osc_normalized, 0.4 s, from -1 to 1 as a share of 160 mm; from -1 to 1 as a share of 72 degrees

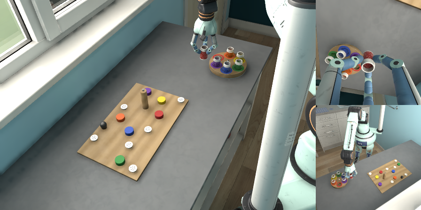R 606 47 142, 0 0 -100, 87 50 0, 27, tips 0 -22 146, 18 10 146, -20 11 146. Base. Camera -308 482 854, 68 -16 -72, -29 -96 -6

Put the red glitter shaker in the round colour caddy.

[0.260, -0.471, -0.061, -0.004, -0.002, -0.037, 0.82, 0.000, 0.000, 0.000, 0.000, 0.000, 0.000, 0.000, 0.000, 0.000, 0.000, 0.000, 0.000]
